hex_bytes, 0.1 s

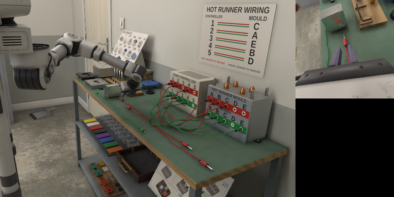R -114 450 1385, -36 70 62, 87 1 49, 21. Base. Camera 505, 1 32 95, 100 -3 0

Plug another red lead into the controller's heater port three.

81180485C800800800CFC800800800
